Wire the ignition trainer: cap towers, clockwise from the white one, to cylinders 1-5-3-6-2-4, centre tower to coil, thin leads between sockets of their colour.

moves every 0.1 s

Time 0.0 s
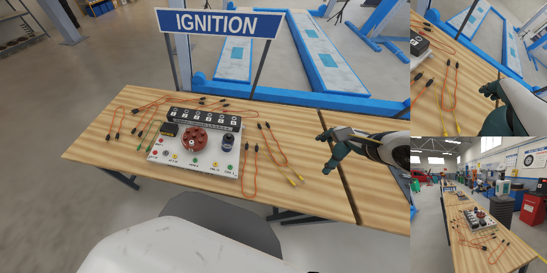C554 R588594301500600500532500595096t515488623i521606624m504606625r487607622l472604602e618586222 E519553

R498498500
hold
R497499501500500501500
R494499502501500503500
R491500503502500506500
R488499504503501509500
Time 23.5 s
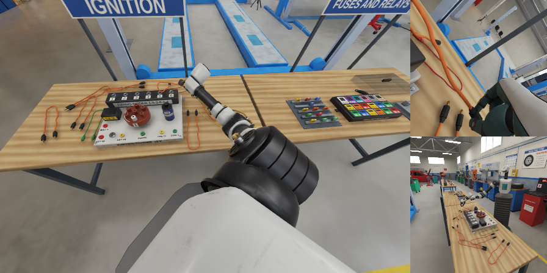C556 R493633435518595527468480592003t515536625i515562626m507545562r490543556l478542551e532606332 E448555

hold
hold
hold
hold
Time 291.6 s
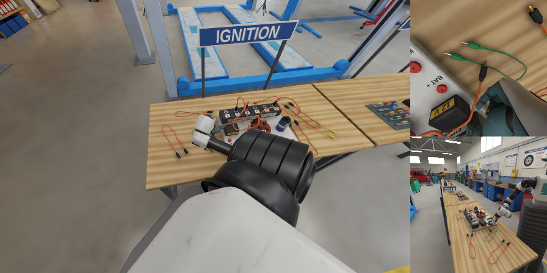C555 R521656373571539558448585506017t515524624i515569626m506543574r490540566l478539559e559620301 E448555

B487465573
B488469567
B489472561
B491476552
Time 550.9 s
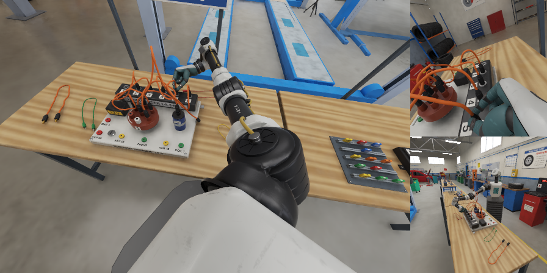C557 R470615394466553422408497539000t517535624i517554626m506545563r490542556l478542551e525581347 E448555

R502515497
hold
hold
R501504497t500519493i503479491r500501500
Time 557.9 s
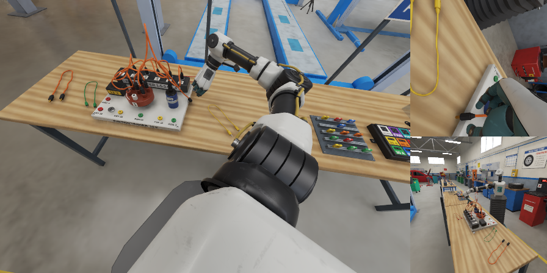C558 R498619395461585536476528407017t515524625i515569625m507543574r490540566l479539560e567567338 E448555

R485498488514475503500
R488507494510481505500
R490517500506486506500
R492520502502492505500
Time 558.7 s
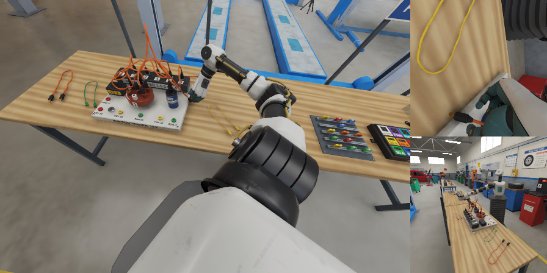C558 R491627394445576533498539408017t515524625i515569625m507543574r490540566l479539560e563579337 E448555

hold
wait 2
R501498500
hold
R501498500
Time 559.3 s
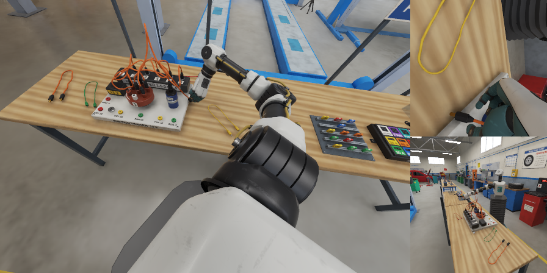C558 R491627394445576533498539408017t515524625i515569625m507543574r490540566l479539560e563579337 E448555

hold
hold
R496505501
R493511503
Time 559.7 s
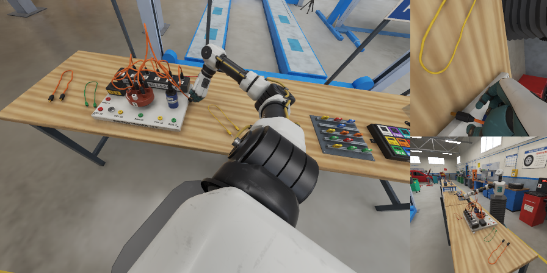C558 R491627395445576534498539408017t515524625i515569625m507543574r490540566l479539560e561581337 E448555

R491514504
R492513504500500500500
R493511503
R494508502
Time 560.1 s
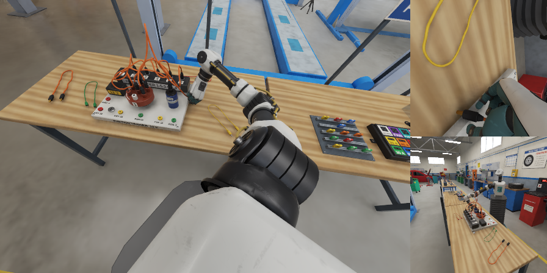C558 R488634397445576533498539408017t515524625i515569625m507543574r490540566l479539560e553589336 E448555

R496506500
R497504500500500500500
hold
hold
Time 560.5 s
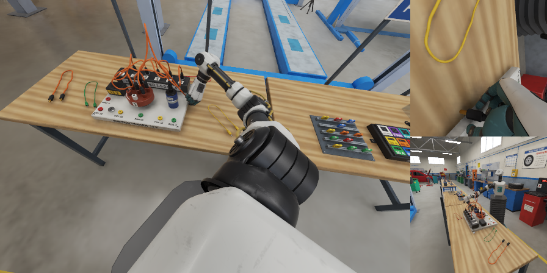C558 R486637398444576533498538408017t515524625i515569625m507543574r490540566l479539560e550592336 E448555

hold
Rt500505500i500496500
R500498498
Rt500505500i500496500
Rt500505500i500496500
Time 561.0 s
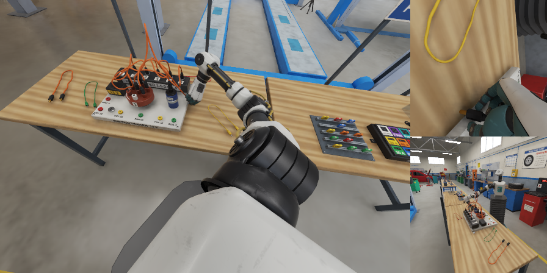C558 R486637398445576533498538408011t515529625i515566625m507543574r490540566l479539560e550592336 E448555

Ri500496500
R500498498t499505500i500495500
Rt499506500i500495500
Rt500506499i501495500
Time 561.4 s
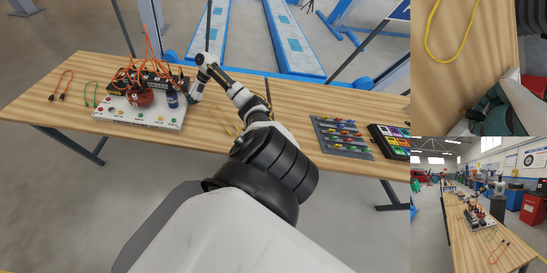C558 R486637398445576533498539408006t515532625i515562626m507543574r490540566l479539560e550591336 E448555

Rt501507498i501495499
Rt501516494i502486495m500500498r500500498l500500498
Rt502525490i504477490m500500497r500500497
Rt503528488i505475488m500500497l501500497
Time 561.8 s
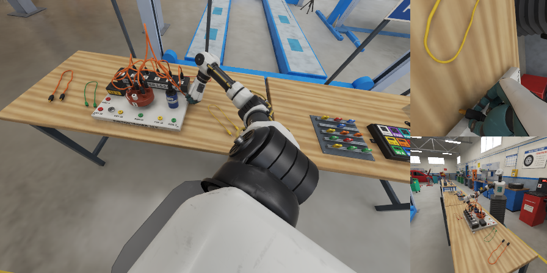C558 R486637398445576533498539408004t515533625i516560625m507543573r490540565l479539559e550591336 E448555

Rt503528488i505475488m500500497r500500497l501501497
Ri504475489m500500497r500500497
R500498498t503530487i505474487m500500497l500500497
R501493499t505535483i507468483m500500497r500500497l500500498
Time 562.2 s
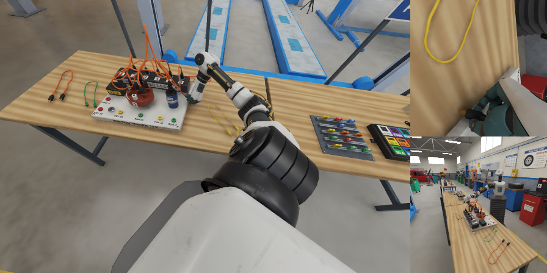C558 R486637398445576533498538408002t515534624i517559625m507543569r490540561l479539555e550591336 E448555

R502486500t505536482i506467482m500500497l500500498
R503477501m500500497r500501497l500501498
R504471502m500500497l500501498
R504463503
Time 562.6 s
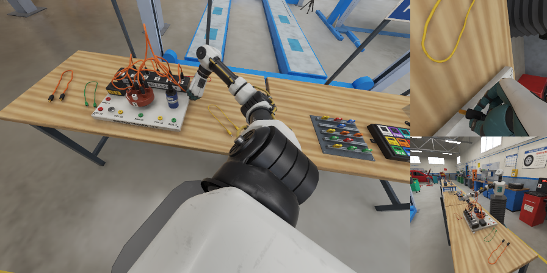C558 R487630398445576533498539408002t515534624i516559625m507544566r490540558l479540553e552587338 E448555

R504455504m500501498r500501499l500501499
R502449504
R499446503
R496447502500506502500m500501499r499501499l500501499
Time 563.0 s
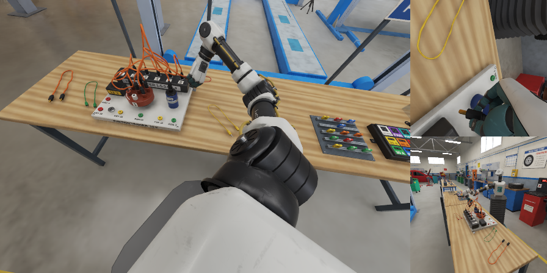C558 R488612400445576533498539408003t515535624i516559625m507544564r490541557l478541552e551579342 E448555

R495448501500513505500
R495448500500517506500
R494447500499519507500
R492446500499520508500
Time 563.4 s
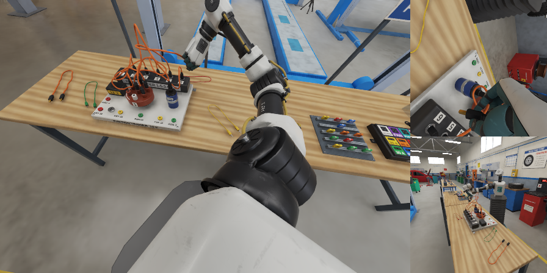C558 R486590402447573543478538410003t515535624i516559625m507545563r490542556l478542551e556570343 E448555

R491447500500521508500
R488447501500521507500
R484448502499520507500
R477451504499520507500
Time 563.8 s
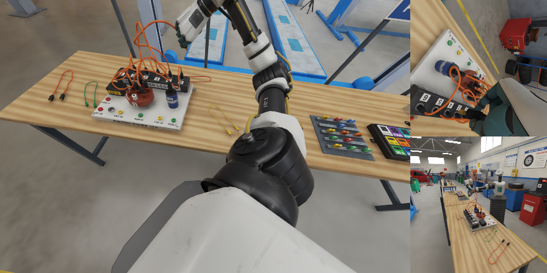C558 R481564404457568559445532423003t515534624i516559625m507545563r490542556l478542551e554566345 E448555

R472455506500520507500
R466459507500521507500
R462462508500521507500t507535482r500501500
R457467506500521507500
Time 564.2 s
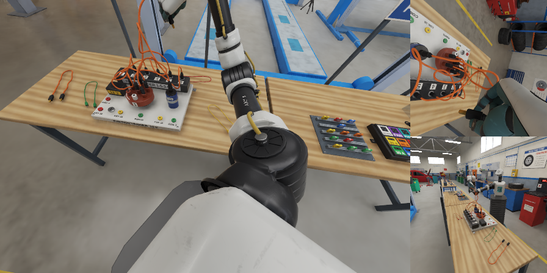C558 R468547407469565569422524443003t515535624i516559625m507545563r490542556l478542551e526569349 E448555

R453471504500521507500
R451478500500521506500
R448486496500521506500
R447495491500521506500
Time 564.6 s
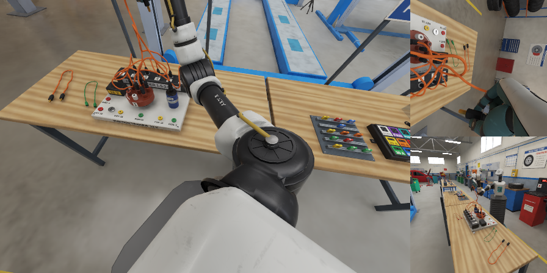C558 R451538409483564575407516465003t515535624i516559625m507545563r490543556l478542551e494566343 E448555

R447503487500521506500
R449510484501521506500
R452516481501520506500
R457521477500518506500
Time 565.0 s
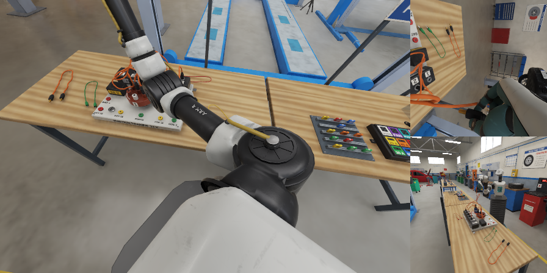C557 R428541403502564577400505499003t515535624i516559625m507545563r490543556l478542551e472569328 E448555

R462524474500515505500
R470528471501510503500
R476532468
R482536469
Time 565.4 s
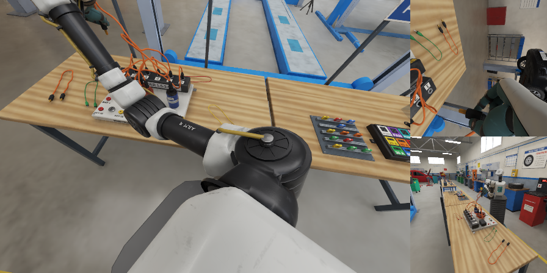C557 R416551393511565576401500514003t516535624i516559625m507545563r490543556l478542551e463579313 E448555

R487536472
R491534479
R495528485
R498517492
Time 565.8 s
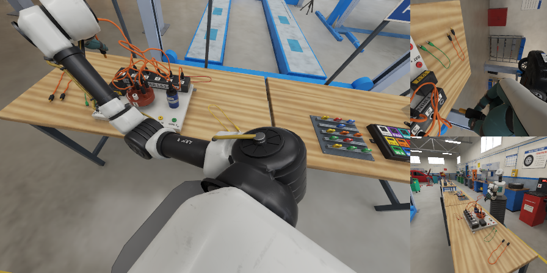C557 R410568382510564576401500514003t517535624i516559625m507545563r490543556l478542551e463591302 E448555

R500505496
hold
hold
Rt502535483
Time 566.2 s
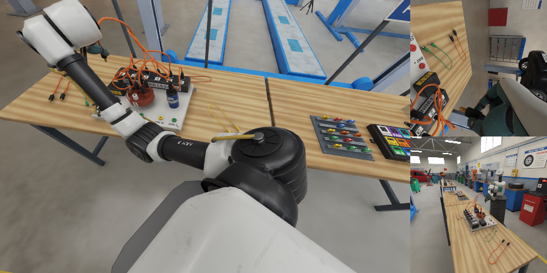C557 R410569381511564576401500514003t519535624i516559625m507545563r490543556l478542551e463592301 E448555

hold
hold
R499498498
hold
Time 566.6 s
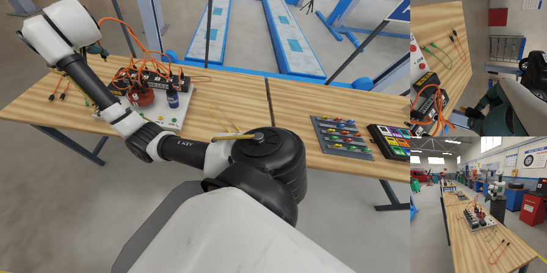C557 R410570381511564576401500514003t519535624i516559625m507545563r490543556l478542551e463592301 E448555

hold
Rt500535483
hold
hold
hold
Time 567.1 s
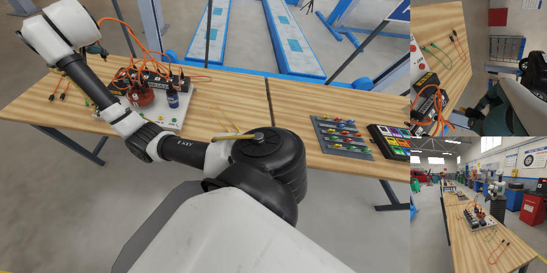C557 R410569381511564576401500514003t518535624i516559625m507545563r490543556l478542551e463592301 E448555

hold
hold
R500510497
R501524495
R502535496
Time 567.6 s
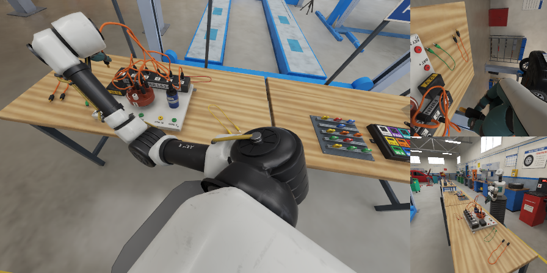C557 R410577380510564576401500514003t518535624i516559625m507545563r490543556l478542551e464595299 E448555

R504539499t500535483i507466481
R505542502
R506542503
R505535505
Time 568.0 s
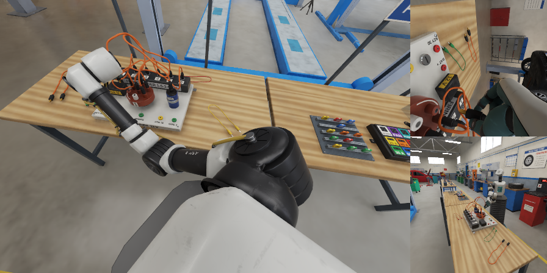C557 R412595382511564576401500514003t515534624i516559625m507545563r490543556l478542551e472605296 E448555

R504526505
R503519505
R502513504t506536482i507466482
R501506502
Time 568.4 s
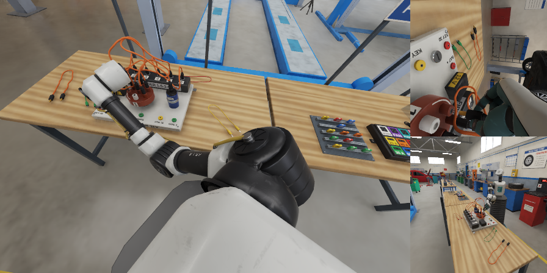C557 R413603384511564576401500514003t513535624i516559625m507545563r490543556l478542551e476610296 E448555

R501501500
hold
hold
R500498498
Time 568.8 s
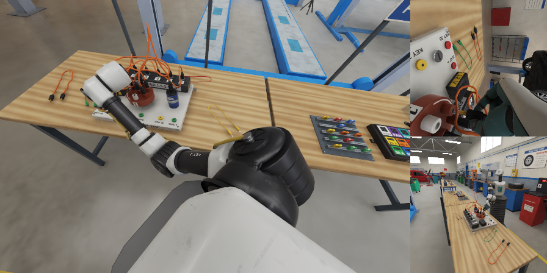C557 R413604385511564576401500514003t513535624i516559625m507545563r490543556l478542551e477610296 E448555

hold
hold
hold
hold
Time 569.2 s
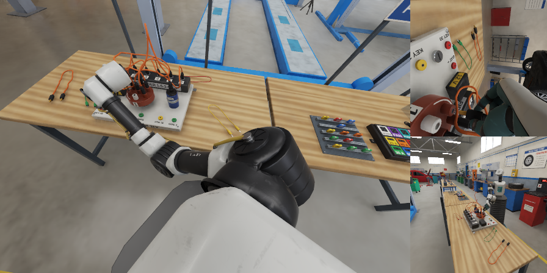C557 R413604384511564576401500514003t513535624i516559625m507545563r490543556l478542551e476610296 E448555

hold
hold
hold
hold
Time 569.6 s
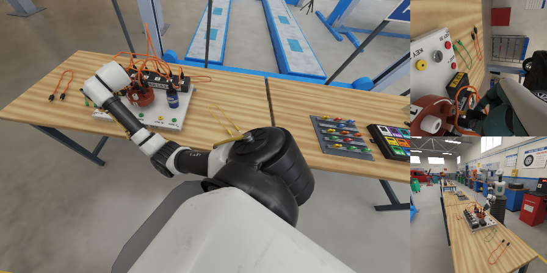C557 R413604384511564576401500514003t513535624i516559625m507545563r490543556l478542551e476610296 E448555

hold
R500503501
R500508502
R500509501
R500505500
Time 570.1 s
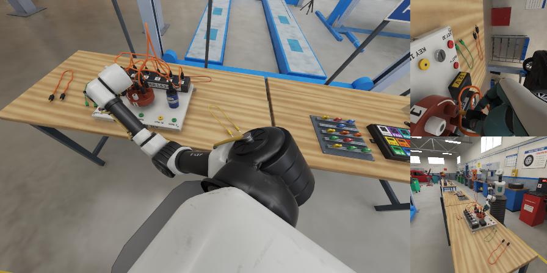C557 R413607385511564576401500514003t513535624i516559625m507545563r490543556l478542551e477611296 E448555

R501503499
R500502498
R500501498
R500500499
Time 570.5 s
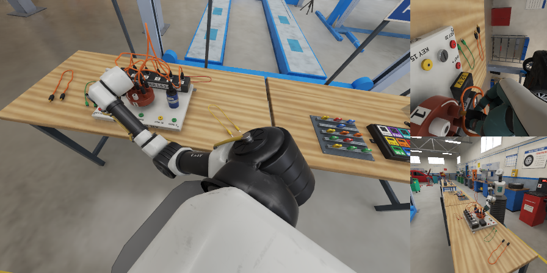C557 R413608385511564576401500514003t513535624i516559625m507545563r490543556l478542551e478611296 E448555

R500500499
hold
hold
hold
R501500497
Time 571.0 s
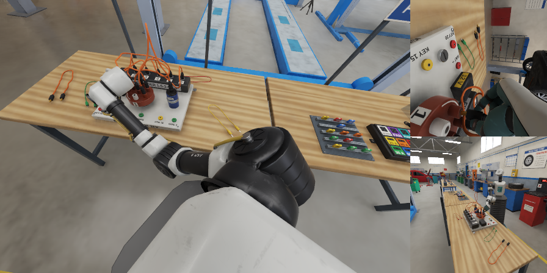C557 R413608386510564576401500514003t513535624i516559625m507545563r490543556l478542551e478611296 E448555

R502500496
R503500496
R503500496
hold
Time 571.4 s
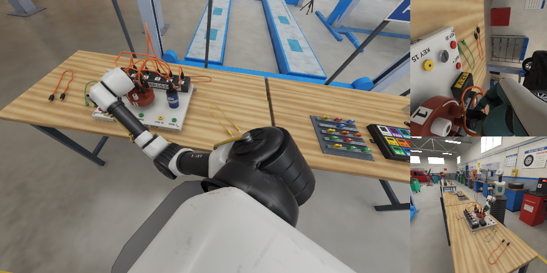C557 R413608385510564576401499514003t513535624i516560625m507545563r490543556l478542551e479612295 E448555

hold
hold
R503502498t507538481i508463479
R504503498t507539480i508462478
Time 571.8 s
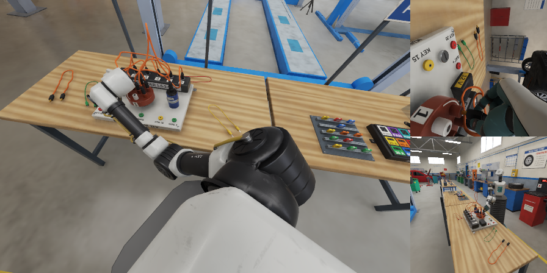C557 R414608385510564576401499514002t513536624i515560625m507545563r490543556l478542551e479612295 E448555

R504505498
R503507498
R503509498
R503510498
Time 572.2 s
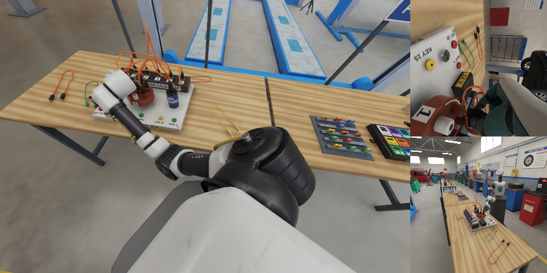C557 R414610385510564576401499514002t514537624i515562626m507545563r490543556l478542551e480613295 E448555

R503511498t507536481
R503510497
hold
hold
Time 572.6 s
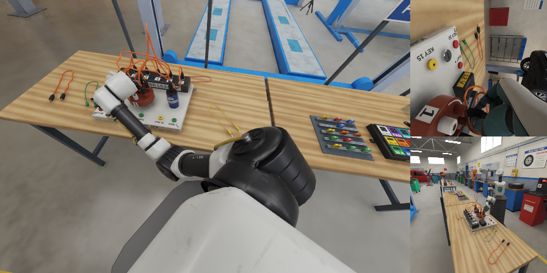C557 R414610385509563577401498514001t514538623i515563626m507545563r490543556l478542551e480614294 E448555

Rt506534482
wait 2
R501503498t503520492i504475491
R500498499t500502500i500497500
R500496499t500498500i500502500
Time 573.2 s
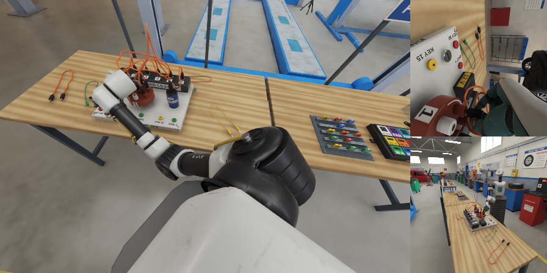C557 R414610385510564576401499514003t514536624i515564626m507545563r490543556l478542551e480613295 E448555

R500496499t500497500i500504500
R500494498t500490499i500508499m500500502r500499502l500499501
R499491498t501489500i500507499m500498504r500497503l501498503
R498490499t501492500i500502499m500498508r500498506l501498506
